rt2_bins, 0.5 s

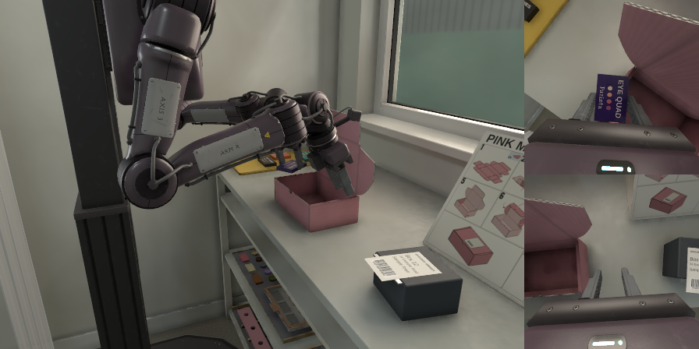R 417 -201 152, 43 -1 -90, 0 -100 1, 35. L 428 122 117, 29 19 -94, 53 -85 -1, 57. Base. Camera -40 -933 477, 31 89 -32, 94 -34 -3

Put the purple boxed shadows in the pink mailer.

0 128 127 128 128 128 128 173 137 40 127 127 127 54 130 128 128 128
